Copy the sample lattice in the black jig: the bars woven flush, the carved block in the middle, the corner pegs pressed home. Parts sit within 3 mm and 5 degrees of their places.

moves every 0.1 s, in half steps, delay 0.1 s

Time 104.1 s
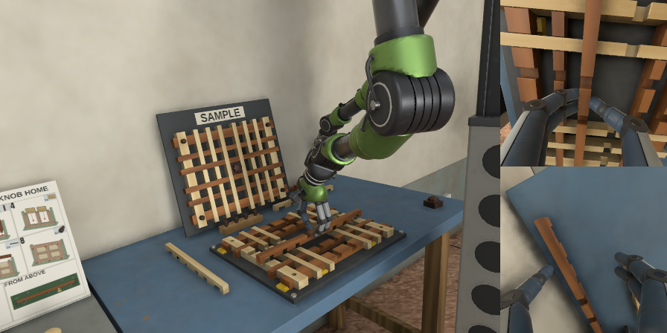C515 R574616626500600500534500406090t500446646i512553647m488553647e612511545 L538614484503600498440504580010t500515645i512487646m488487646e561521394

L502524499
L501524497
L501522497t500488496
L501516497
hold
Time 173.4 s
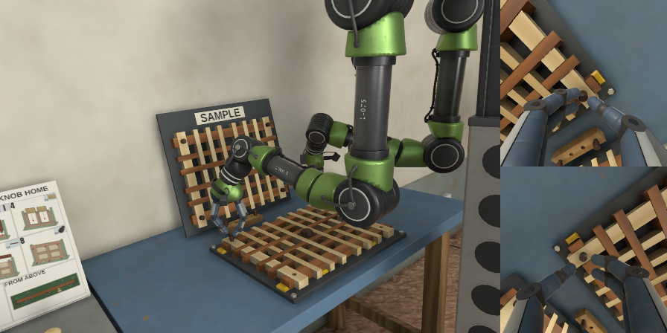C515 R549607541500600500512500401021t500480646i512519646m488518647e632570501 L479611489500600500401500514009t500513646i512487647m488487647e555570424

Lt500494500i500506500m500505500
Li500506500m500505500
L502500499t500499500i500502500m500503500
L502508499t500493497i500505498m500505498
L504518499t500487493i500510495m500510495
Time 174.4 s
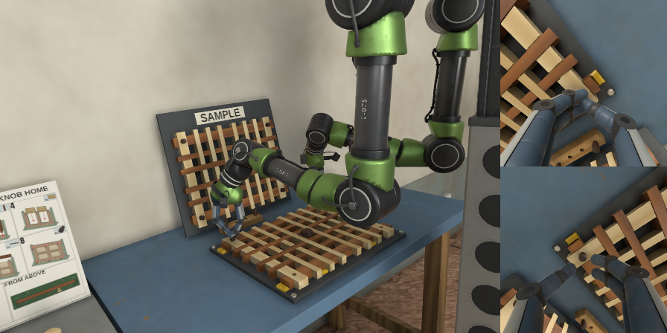C515 R549606541500600500512500401021t500480646i512519646m488518647e632570501 L479613489499600501401499514000t500502643i512498645m488497645e555570424

hold
hold
Lt500495498
R498498501 L507514497i500501499
R483500500500506500500 L507506497t500499499i500498500m500497500
R463500499500516500500 L506494493t500503500i500495501m500495501
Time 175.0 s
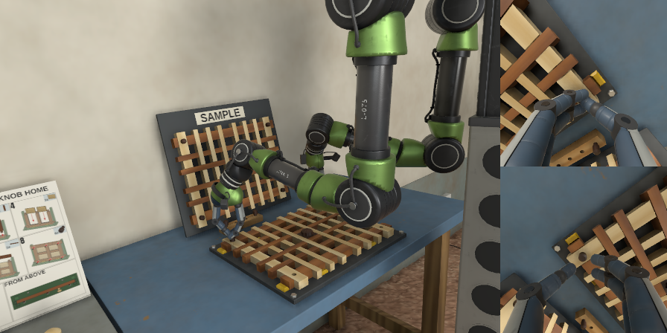C515 R549606541500600500512500401021t500480646i512519646m488518647e632570501 L479614489499600501401499514000t500504644i512499645m488498645e555570424

R437502497500528500500 L496478484499496498500t500514501i500486501m500485502
R417502496500538500500 L479466469499490498500t500515502i500485502m500484503
R401502494500544500500 L451460446500482500500i500487501m500483502
R393502495500548500500 L428464427500476500500m500493501
R388502494500548500500 L425472424500474500500t500502500m500498500
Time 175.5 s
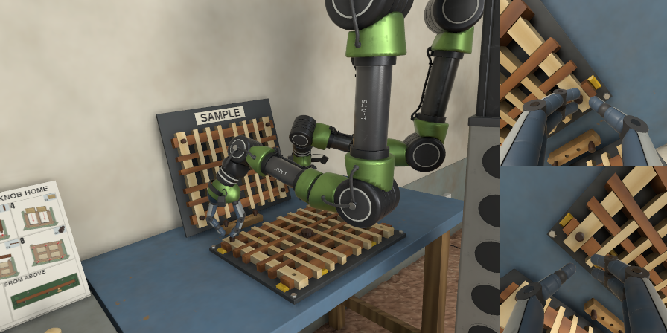C515 R537607541500600500494500400021t500480646i512519646m488518647e618569504 L476610485500600500400500510016t500518645i512485646m488483647e554571424

R389502496503548501500 L435482433500478500500
R389504496503548501500 L458490454498484501500
R389504496501550502500 Lm500501500
R391506496500548500500
R397510495500546500500
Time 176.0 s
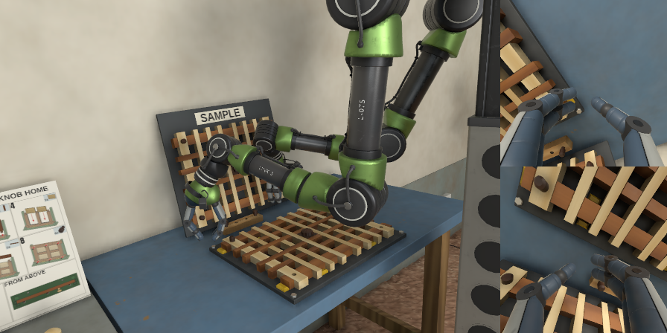C515 R517608541500600501465501406021t500480646i512519646m488518647e592560508 L465607474501600500400501497021t500520646i512481647m488481647e551570426

R415516497500538500500
R437520497501530502500
R465516499
R484510498499510503500
hold
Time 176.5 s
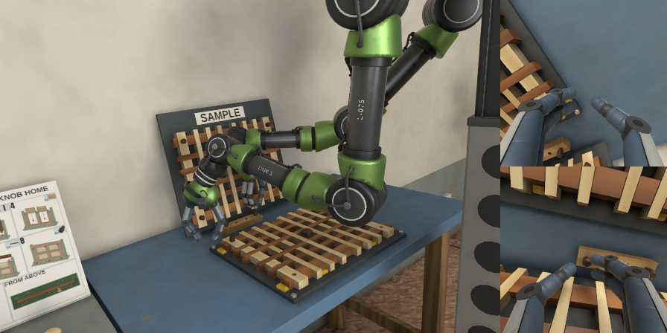C515 R499612540501600501441501420021t500480646i512519646m488518647e572546511 L464607473500600500400500496021t500520645i512481647m488482647e551570426

hold
R503500501500500500500
hold
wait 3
R504498500 L504496500
L505496502
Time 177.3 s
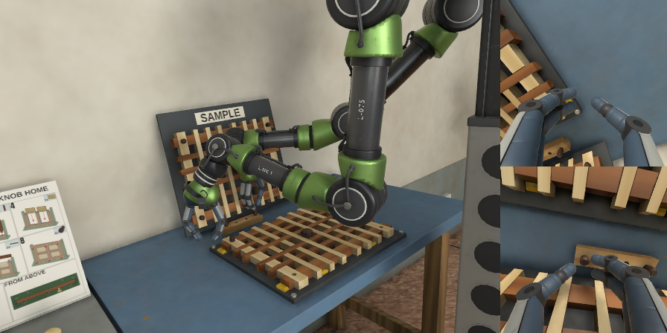C515 R497613540500600500439500421021t500480646i512519646m488518647e571544511 L464606473500600500400500496021t500520645i512481647m488482647e551570426

R504496500
hold
hold
hold
R504510499
R504520499t500505500i500497500m500496500
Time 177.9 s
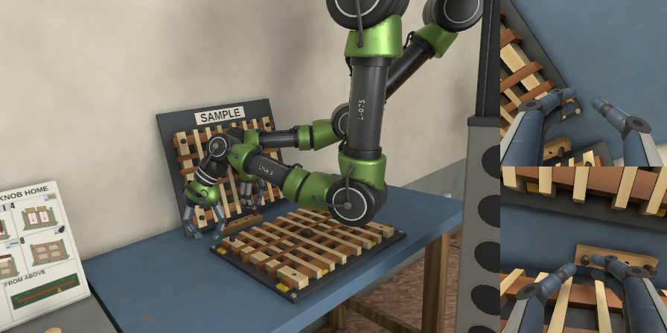C515 R497612540500600500439500421021t500480646i512519646m488518647e571545511 L464606474500600500400500496021t500520645i512481647m488482647e551570426

R504528499i500496500m500495500
R504528499t500505500i500496500m500495500
R504520499t500505500i500496500m500495500
Rt500505500i500496500m500495500
Rt500505500i500496500m500495500
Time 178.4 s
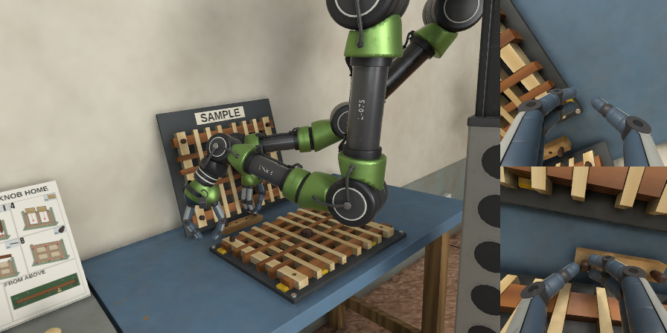C515 R498617540500600500439500421012t500485646i512515646m488514647e570544511 L464606474500600500400500496021t500520645i512481647m488482647e551570426

Rt500501500i500500501m500499500
Rt500504498i500498499m500497498
Rt500506497i500496498m500496498
Rt500505497i500497498
Rt500504499i500496499
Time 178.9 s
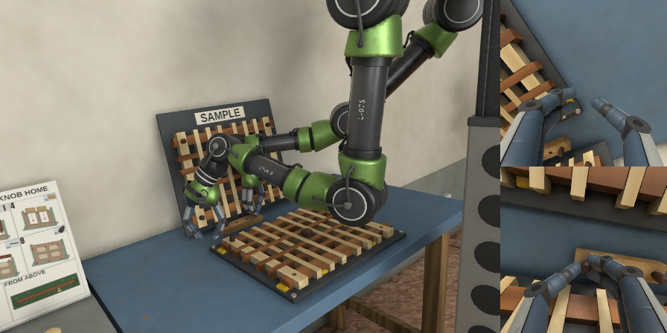C515 R498617540500600500439500421006t500489645i512513647m488511647e570544511 L464606474500600500400500496021t500520645i512481647m488482647e551570426

R503496501 L502496499
R504486500e498486501 L502486499e498488501
R504472500e498472501 L502470499e498472501
R503454501t500505498e498456501 L503452501e498456501
R502438499e500448500 L503438501e496448501
